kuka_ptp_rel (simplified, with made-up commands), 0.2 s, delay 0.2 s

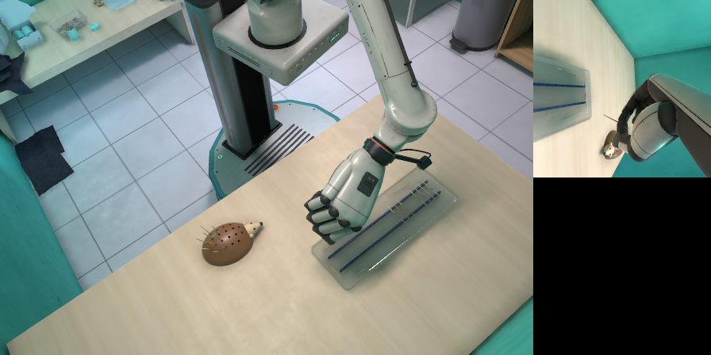R joints 20 37 97 -90 70 55, 536 -400 107, -54 -38 -75, 50 -86 8, 0, tips 25 59 154, 27 73 155, 9 62 100, -14 58 89, -30 56 80. Torso joints 520. Base. Camera 821 -728 954, -44 34 -83, 73 68 -11

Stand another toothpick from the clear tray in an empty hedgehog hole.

PTP_REL {A1 1.36, A2 -0.18, A3 2.46, A4 -5.96, A5 -0.54, A6 -2.59}
GRIP(0.6)
